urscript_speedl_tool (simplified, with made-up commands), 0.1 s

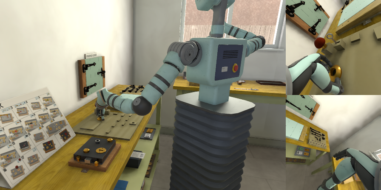R 496 63 1627, 0 100 -1, -60 0 80, 81, tips 13 -10 103, 18 89 104, 3 90 105. L -250 479 1148, -1 100 2, 54 2 -84, 23, tips 14 -15 90, 13 -64 91, 6 -36 57. Base. Camera 478, 1 27 96, 100 -2 0

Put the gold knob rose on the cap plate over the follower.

right: speedl(in_tool([0.000, 0.000, 0.000, 0.00, 0.00, 0.00]), a=5)
right: rq_move(0)
right: set_thumb([0.000, 0.000, 0.000])
right: set_index([0.000, 0.000, 0.000])
right: set_middle([0.000, 0.000, 0.000])
left: speedl(in_tool([-0.018, 0.027, -0.033, 0.00, 0.00, 0.00]), a=5)
left: rq_move(229)
left: set_thumb([0.000, 0.000, 0.000])
left: set_index([0.000, 0.011, -0.002])
left: set_middle([0.000, -0.010, -0.012])
set_base([0.000, 0.000, 0.00])
